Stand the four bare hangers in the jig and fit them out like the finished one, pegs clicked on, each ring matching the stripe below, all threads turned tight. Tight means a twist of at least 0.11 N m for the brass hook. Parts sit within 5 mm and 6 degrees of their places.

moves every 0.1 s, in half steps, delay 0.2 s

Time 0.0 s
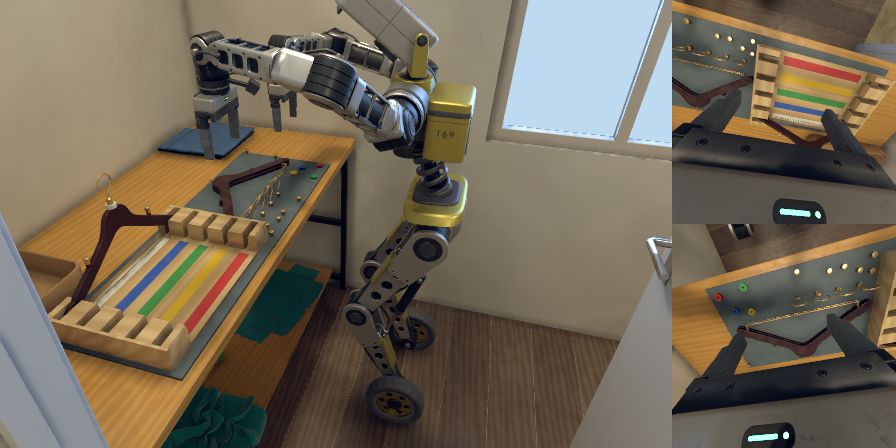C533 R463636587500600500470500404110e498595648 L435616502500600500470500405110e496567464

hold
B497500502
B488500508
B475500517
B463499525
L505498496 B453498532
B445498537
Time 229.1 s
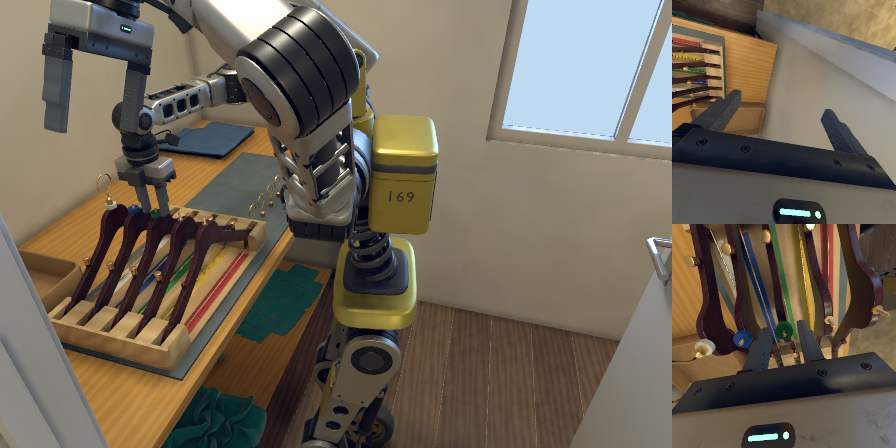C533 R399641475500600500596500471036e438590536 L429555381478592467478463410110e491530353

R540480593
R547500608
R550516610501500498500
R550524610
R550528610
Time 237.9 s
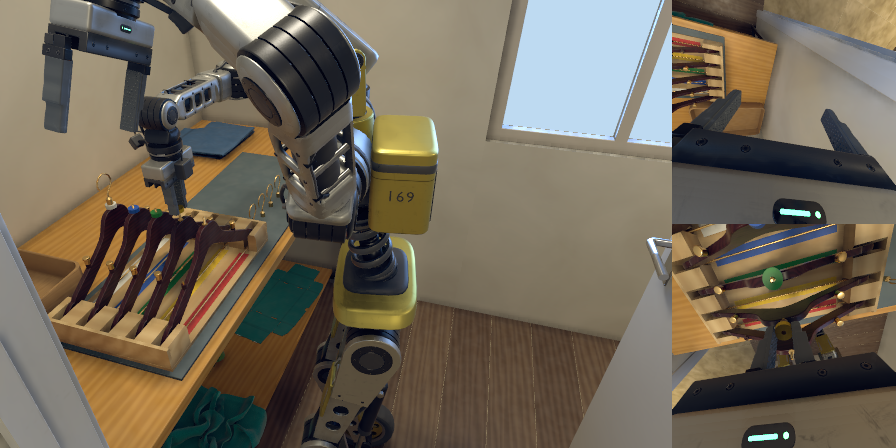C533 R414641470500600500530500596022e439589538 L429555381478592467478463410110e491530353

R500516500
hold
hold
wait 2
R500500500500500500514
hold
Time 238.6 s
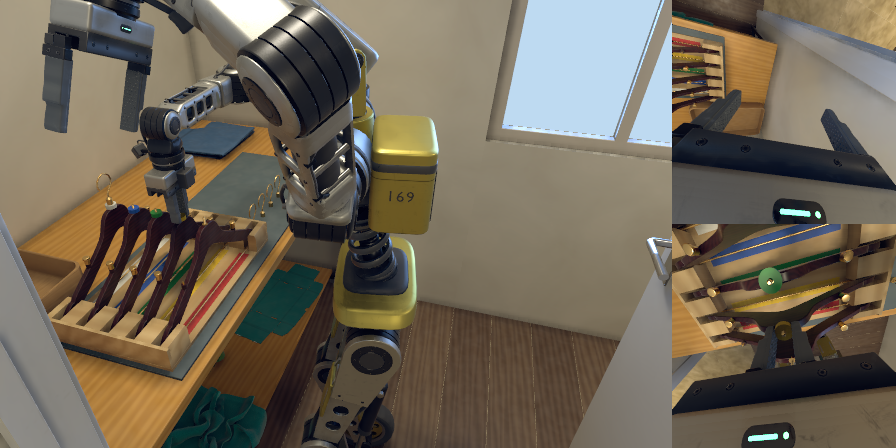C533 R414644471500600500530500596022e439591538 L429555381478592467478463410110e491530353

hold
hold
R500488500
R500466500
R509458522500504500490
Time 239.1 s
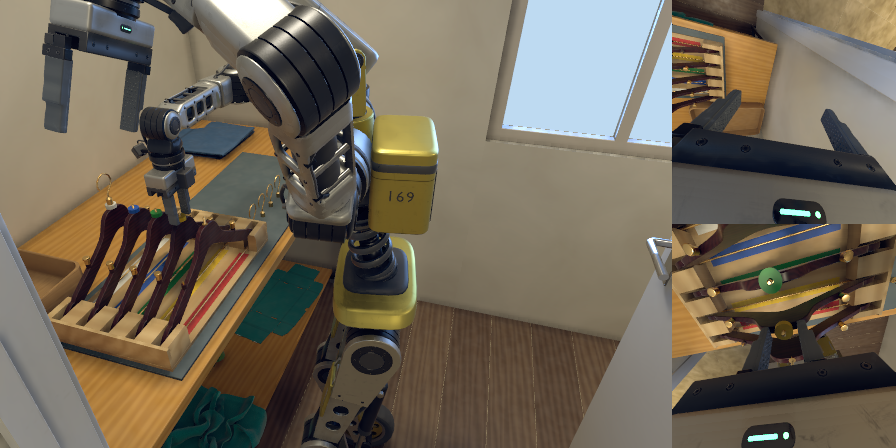C533 R414643471500600500530500596036e439591538 L429555381478592467478463410110e491530353

R524468561500512500500
R536494592500528500500e552492587
R542522604500548500500
R540544603501562498500
R540556600501566498500
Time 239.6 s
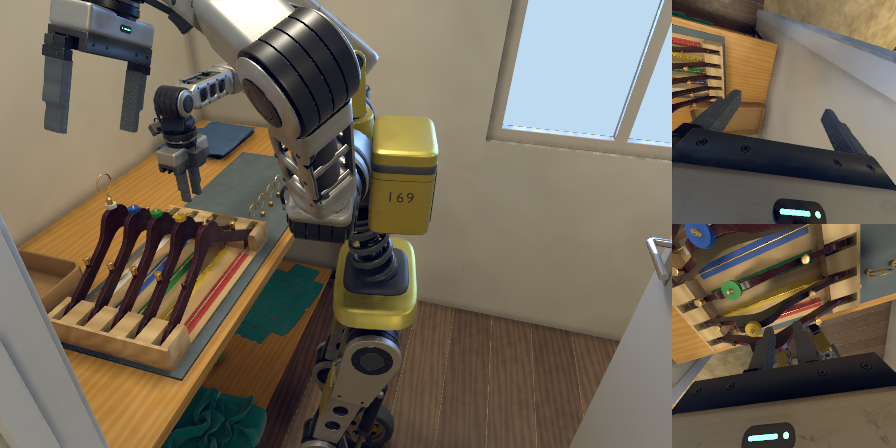C533 R422640491499600500554500584026e449588554 L429555381478592468478463410110e491531354

R539560597500564500500
R539562597500564500500
R538562596500564500500
R538562596501564498500
R538560596501562498500
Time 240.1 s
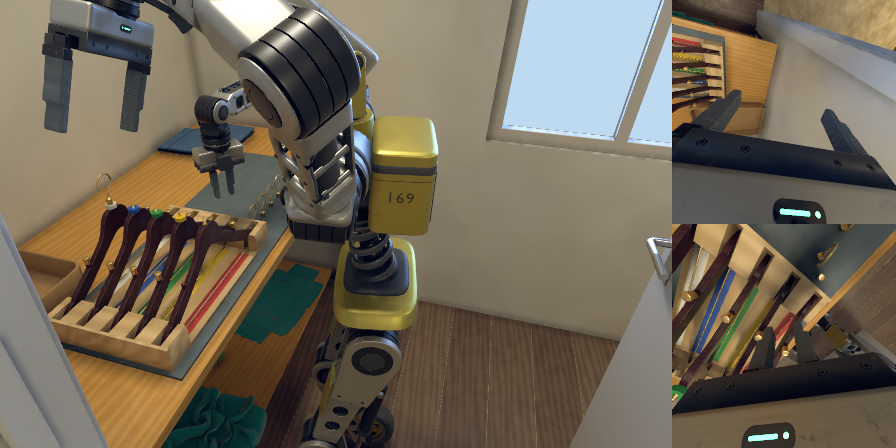C533 R433657517500600500593500537026e474596573 L429555381478592468478463410110e491531354

R539558594500554500500
R532554577500538500500
R520550547
R509538522
R502518507502500501500
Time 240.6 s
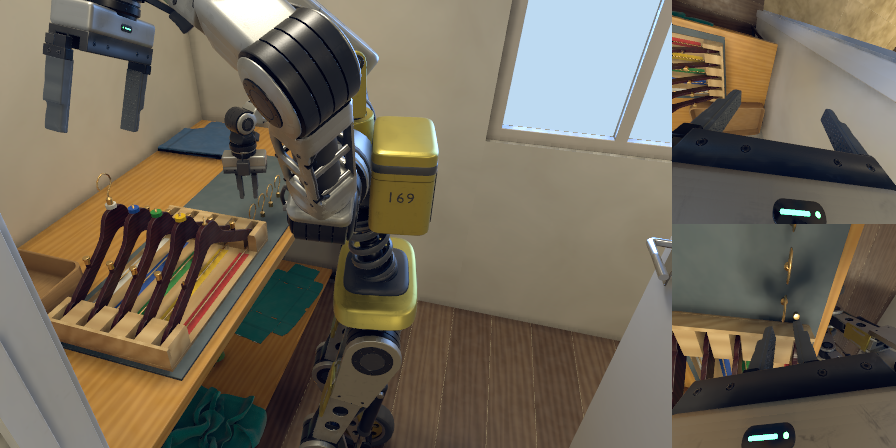C533 R441671536500600500600500503026e495598580 L429555381478592468478463410110e491531354

hold
R500500500
hold
R497514500e493496500
R497538500
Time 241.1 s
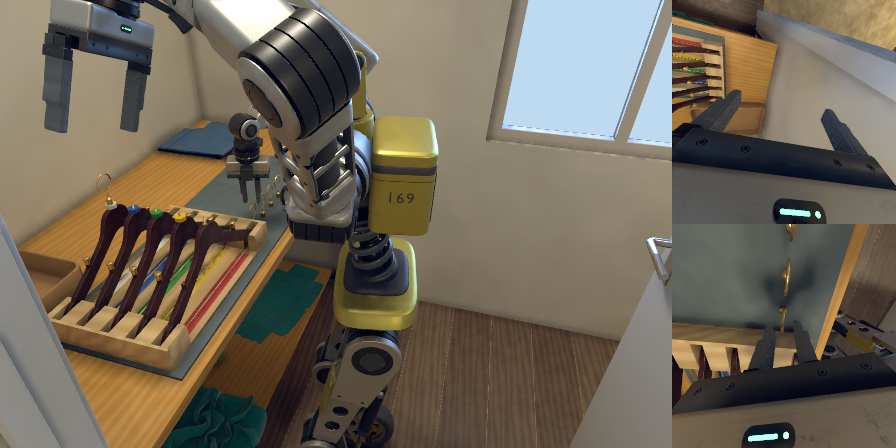C533 R441673537500600500600500503026e495598580 L429555381478592467478463410110e491531354

R496560499500498500500
R497578500
R500576500
R502560501
R500536500
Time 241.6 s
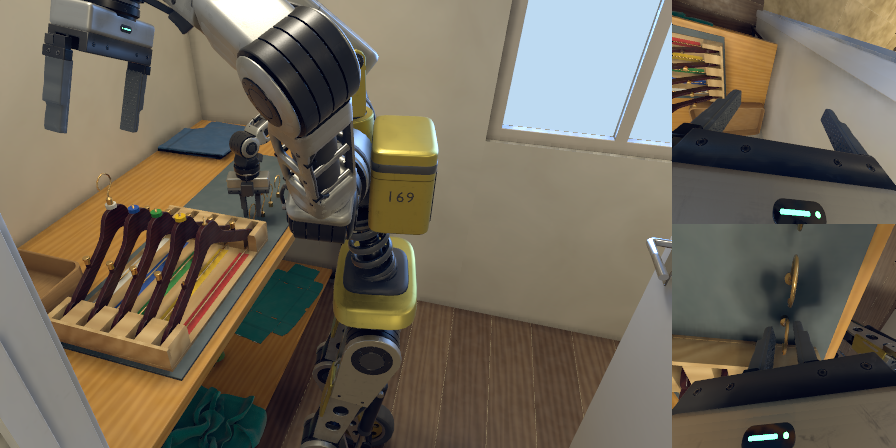C533 R441689537500600500600500504026e490602578 L429555381478592467478463410110e491530353

hold
R500502500500500500474
R500500500
hold
hold
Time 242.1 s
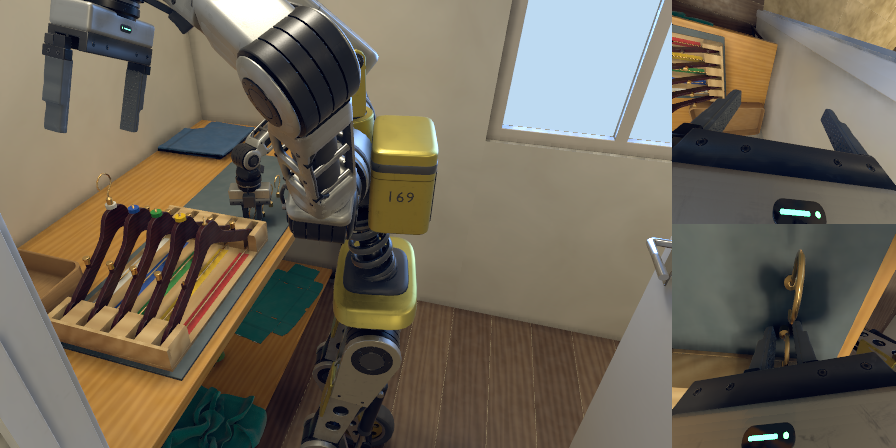C533 R441694537500600500600500504013e488604578 L429555381478592467478463410110e491530353

R500488500
R500466500
R488440489
R472418471500496500500
R455408454500490500500
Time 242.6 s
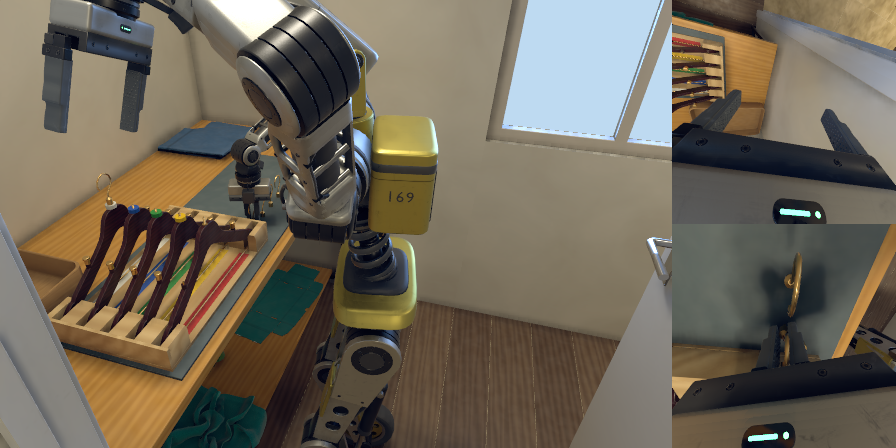C533 R440687536500600500600500504013e490602578 L429555381478592467478463410110e491530353

R441408438498482499500e433484479
R433412429500478497500e416478472
R430416427500476500500
R429418424500476500500
R429416424500476500500
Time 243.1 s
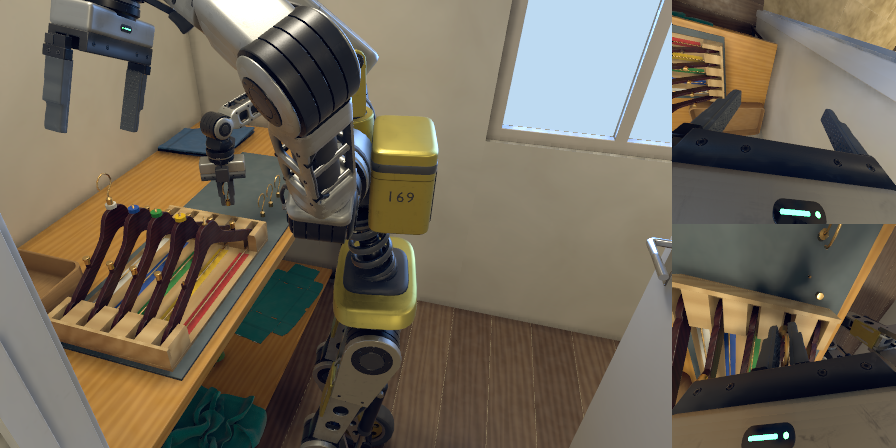C533 R424663520500600500598500520013e472597572 L429555381478592467478463410110e491530353

R429418424500478500500
R428420423499478502500
R425422423499476502500
R423426422500476500500
R421438418500478500500e436462402
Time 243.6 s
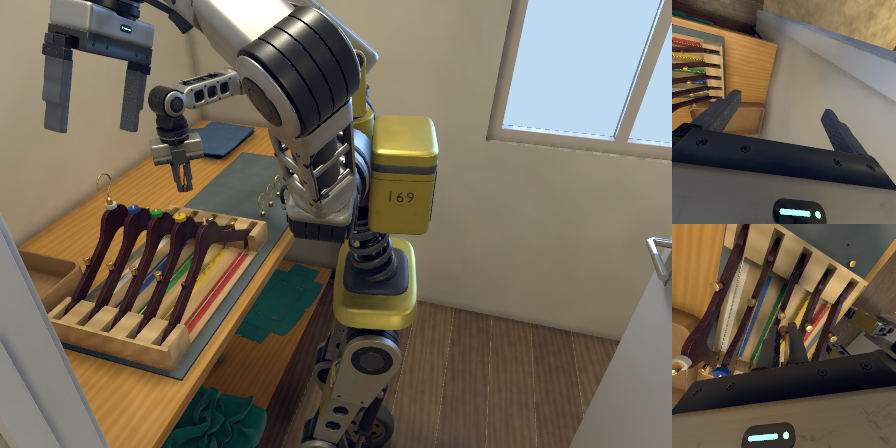C533 R404640499500600500591500541013e450590555 L429555381478592467478463410110e491530353

R421456415500482503500
R433482429500488503500
R458516456
R479530482
R492520497
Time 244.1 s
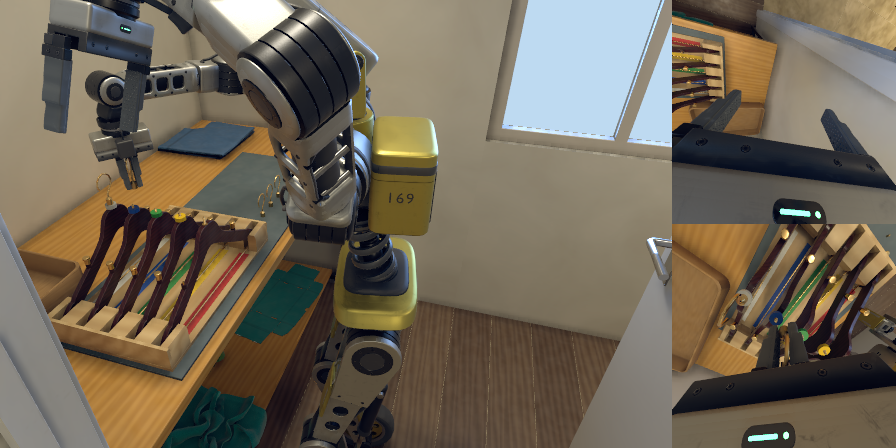C533 R386632480501600500584499554013e436585531 L429555381478592468478463410110e491531354

hold
hold
R499512502
R499524502
R500528503
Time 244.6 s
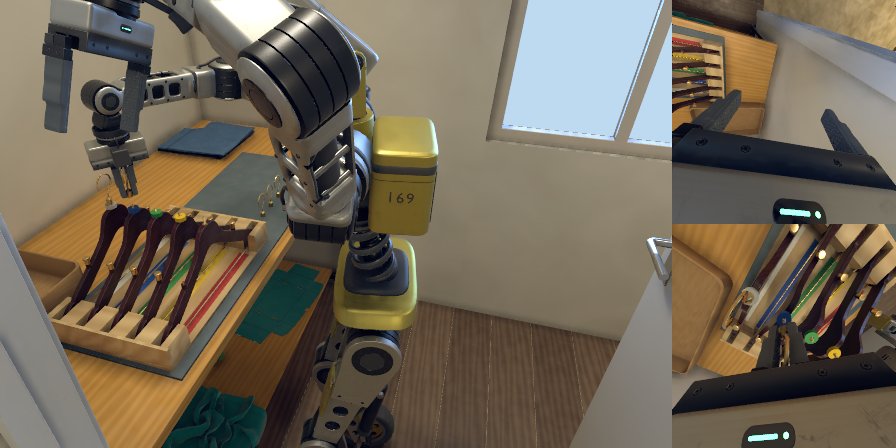C533 R385635479500600500584500554013e436586530 L429555381478592467478463410110e491531354

R502524501
R500520500
R500516500
R500510500
R500506500
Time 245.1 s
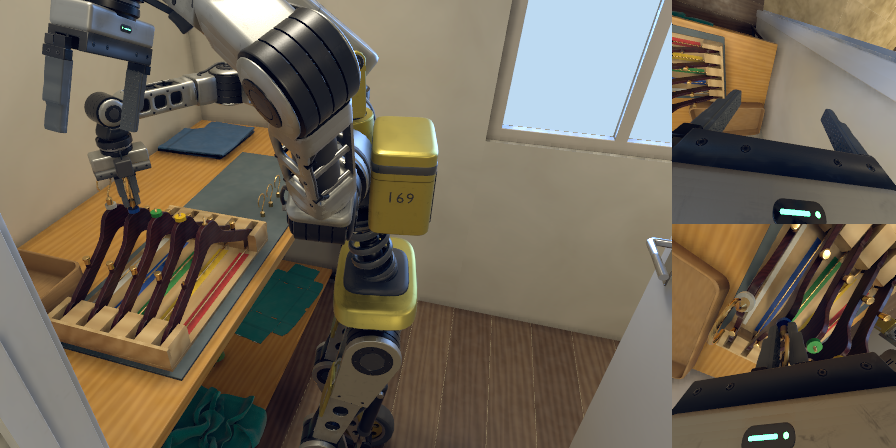C533 R385641480500600500584500554013e436589531 L429555381478592467478463410110e491531354

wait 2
R500506500500546500500
R500506500500592500500e498500499
R500506500500610500500
R500506500500612500500e498498499
R500506500500612500500
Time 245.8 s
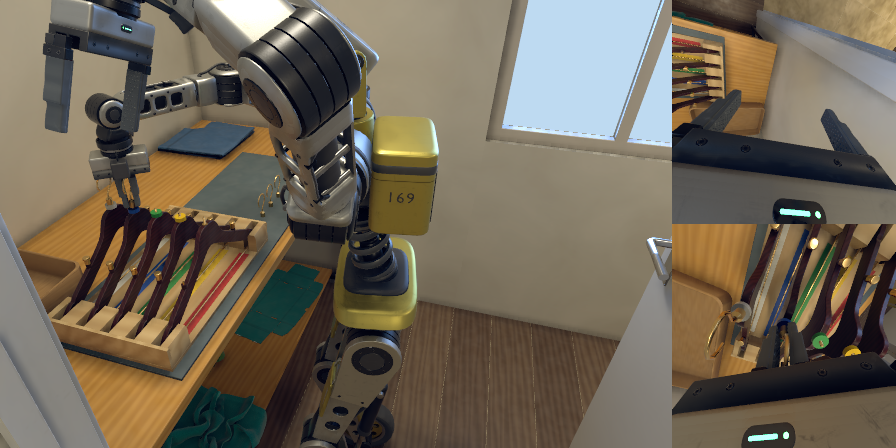C533 R385641480500600500599500513013e436589531 L429555381478592467478463410110e491530353

R500506500500612500500
R498506499500612500500e498498496
R498506499500614500500
R500506500500614500500
R500506500500612500500
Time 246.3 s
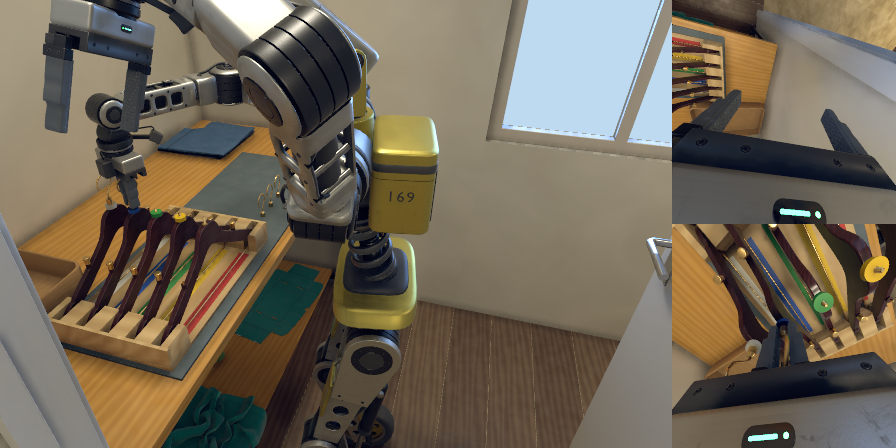C533 R385641480500600500553500415013e436589531 L429555381478592468478463410110e491531354

R499506502500612500500e498496499
R499506502500614500500
R499506502500614500500
R499506502500612500500
R499506502500612500500e498500499
